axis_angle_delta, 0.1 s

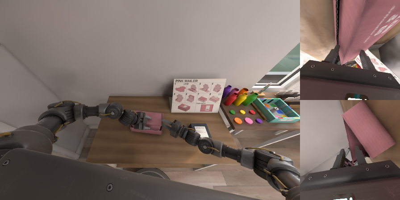R 478 -25 115, 45 87 -21, -37 -3 -93, 31. L 459 80 112, 32 -53 -78, 94 7 34, 61. Base. Camera 127 13 770, 64 11 -76, 17 -99 0

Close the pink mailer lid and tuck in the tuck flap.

right position: -0.5 -5.1 1.4; rotation: 0.84 -0.03 -0.55 0.4
left position: -0.2 0.2 0.1; rotation: 0.00 1.00 0.00 3.0; gripper: 5.9
base: 0.0 0.0 0.0
